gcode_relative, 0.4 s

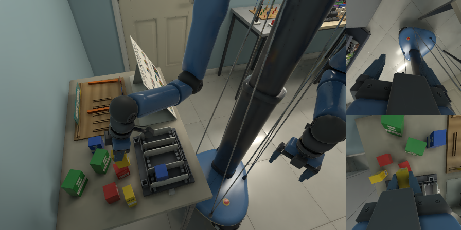R 506 -253 167, 20 -15 -97, -53 -85 2, 29. L 150 223 153, 0 0 -100, 0 -100 0, 94. Base. Camera 645 98 762, -51 -41 -76, -65 76 3

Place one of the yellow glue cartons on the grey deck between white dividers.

T1 G91 G1 X-98.1 Y13.1 Z1.4 A-1.1 B-3.6 C-0.7 S26.7
